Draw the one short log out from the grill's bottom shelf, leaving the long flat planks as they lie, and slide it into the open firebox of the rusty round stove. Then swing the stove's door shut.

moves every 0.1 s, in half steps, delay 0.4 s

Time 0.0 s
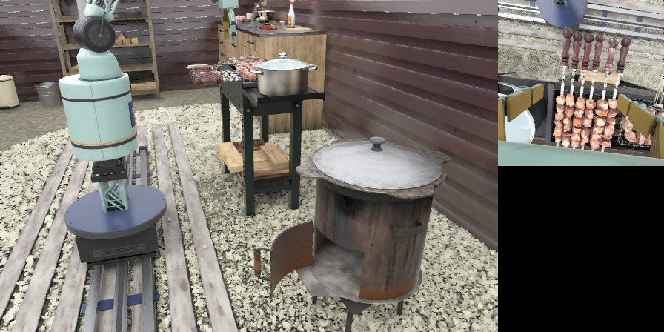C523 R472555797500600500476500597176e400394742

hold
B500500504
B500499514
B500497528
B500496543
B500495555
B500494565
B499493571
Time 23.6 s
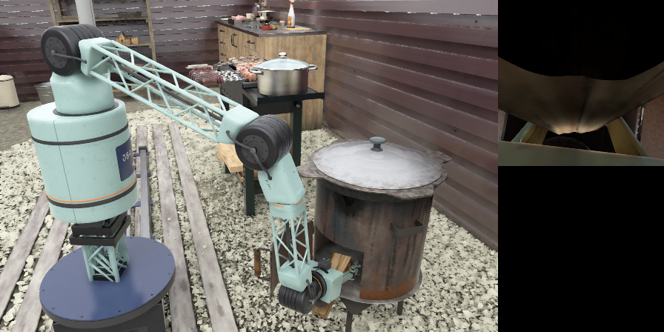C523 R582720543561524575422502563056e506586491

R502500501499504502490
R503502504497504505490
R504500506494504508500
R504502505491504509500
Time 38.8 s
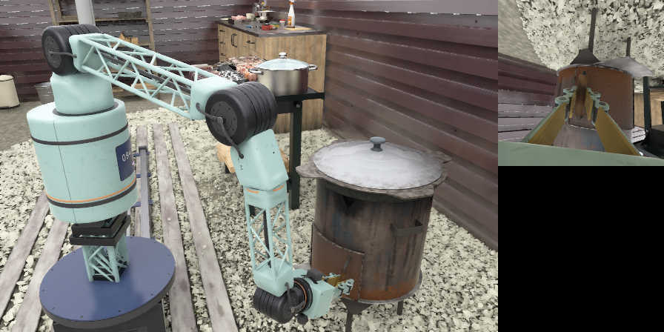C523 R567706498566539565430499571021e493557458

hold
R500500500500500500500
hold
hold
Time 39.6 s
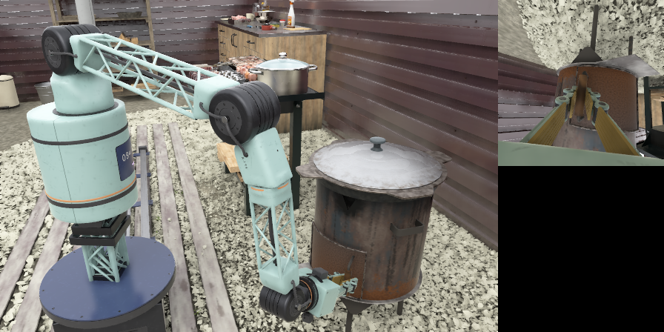C523 R570706499565539565430499571021e495557460

hold
R500500500500500500532
hold
hold
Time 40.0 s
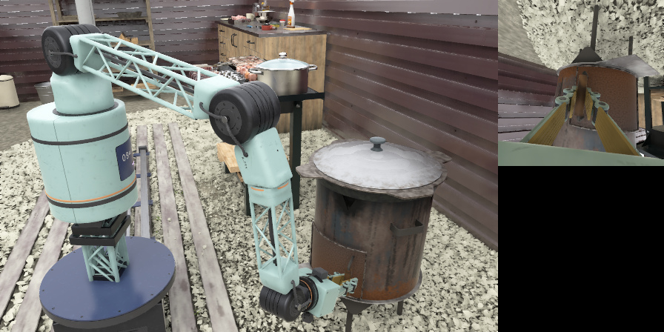C523 R570706499565539565430499571021e495557460

hold
hold
hold
R496496495500500500504
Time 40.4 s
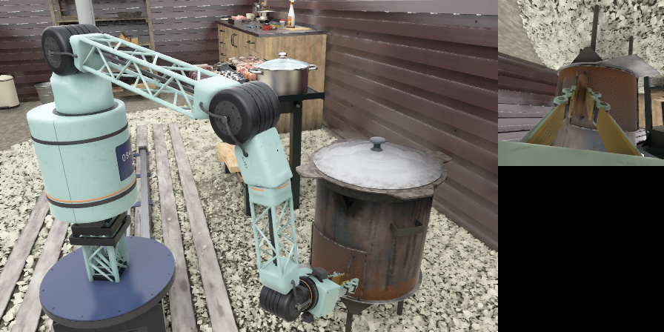C523 R570706499565539565430500571025e495557460

R478480477
R461462458500500500505
R451454446
R450456445502500501504
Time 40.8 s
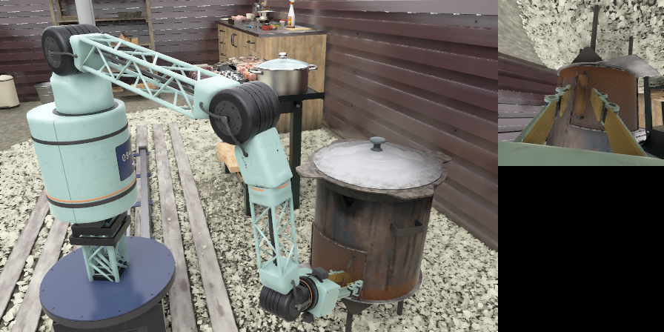C523 R570706499565539565430499571056e495557460

R445456445
R445456445502498501504
R446456448
R452460453
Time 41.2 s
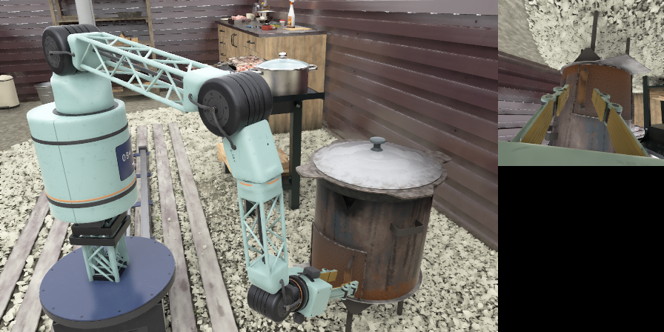C523 R562698491566539564430500572065e490550453

R470476471
R489492490
hold
R500500500501498498500
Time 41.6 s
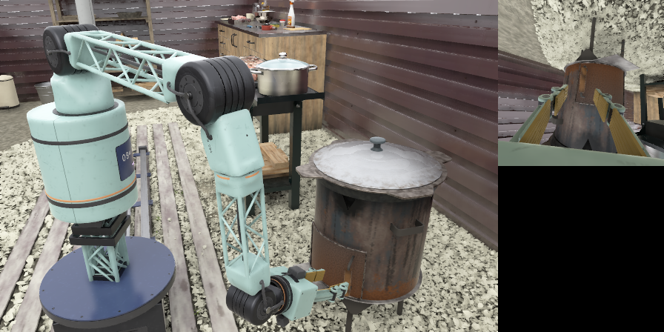C523 R552690481566539564431499572070e481541442

hold
hold
hold
hold
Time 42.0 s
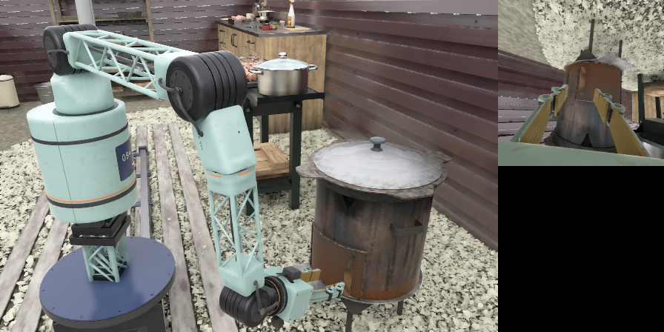C523 R548687477566539565430499571070e478538439

hold
hold
hold
hold
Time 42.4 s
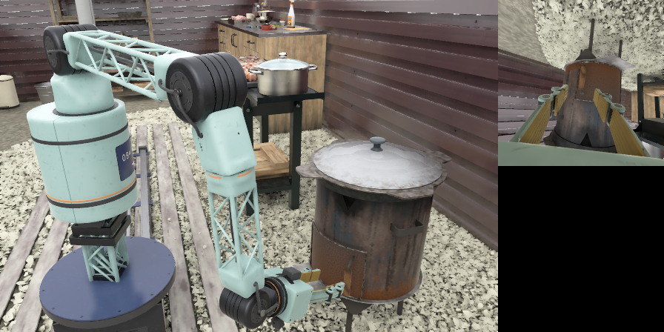C523 R548687477566538565430499571070e478539438

hold
hold
hold
hold
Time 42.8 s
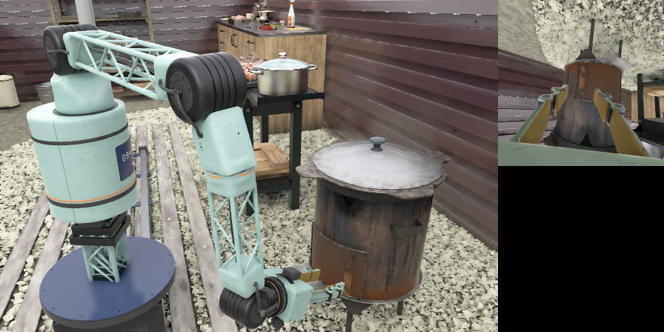C523 R548687477566538565430499571070e478539438

hold
hold
hold
hold
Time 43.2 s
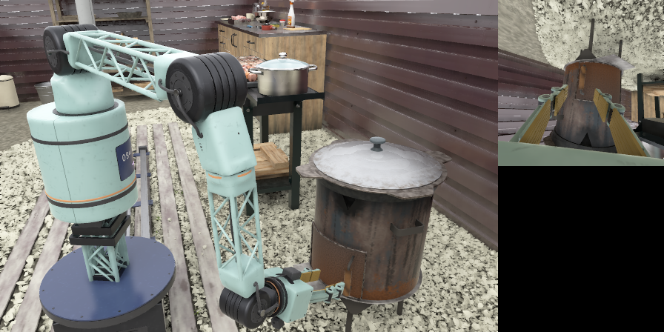C523 R548687477566538565430499571070e478539438

hold
hold
hold
hold
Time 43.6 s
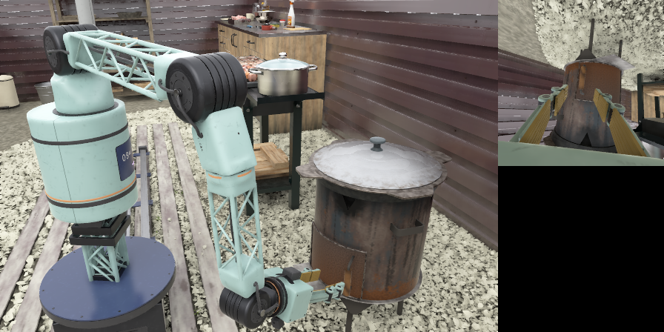C523 R548687477566538565430499571070e478539438

done
